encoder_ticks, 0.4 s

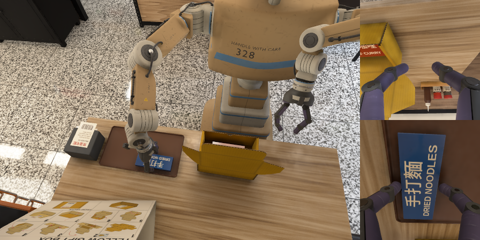R joints 107 26 -132 54 -65 32 -59, 514 -375 28, 0 5 -100, -100 1 0, 59, tips 0 -38 146, 0 38 147. L joints 137 3 -109 138 -68 -9 130, 366 110 153, 56 -4 -83, 6 100 -1, 36, tips 0 27 146, 0 -26 147. Torso joints 384. Base. Camera 792 -144 882, -48 -16 -86, -18 98 -8
3261,2347,551,2659,1310,2417,1376,59,0,-38,146,0,38,147,3611,2079,805,3621,1269,1946,3527,36,0,27,146,0,-26,147,384,0,0,2048

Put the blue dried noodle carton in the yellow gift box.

3252,2346,551,2654,1316,2417,1376,37,0,-15,140,0,6,138,3612,2078,805,3621,1269,1946,3527,37,0,27,146,0,-26,147,384,0,0,2048
